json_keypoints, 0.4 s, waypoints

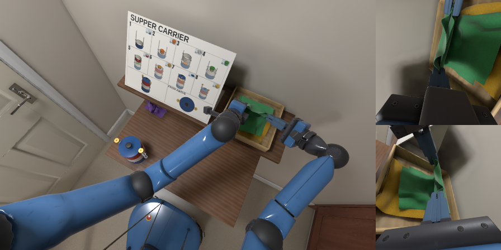R 712 -201 412, 42 82 -40, 69 0 73, 2. L 706 -76 418, 82 -8 -57, -57 0 -82, 2. Base. Camera 293 -51 1037, 36 17 -92, 47 -88 2
{"right": {"points": [662.3, -299.5, 459.9, 704.8, -201.4, 404.3, 720.0, -201.4, 420.4]}, "left": {"points": [607.9, -65.7, 486.1, 699.7, -75.6, 408.7, 712.4, -75.5, 426.8]}, "base": [0.0, 0.0, 0.000]}

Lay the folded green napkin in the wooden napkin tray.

{"right": {"points": [649.9, -299.5, 457.6, 689.0, -203.1, 396.8, 706.2, -203.1, 412.2]}, "left": {"points": [596.7, -64.9, 483.0, 684.4, -76.0, 401.0, 698.5, -75.9, 419.3]}, "base": [0.1, 0.0, 0.000]}
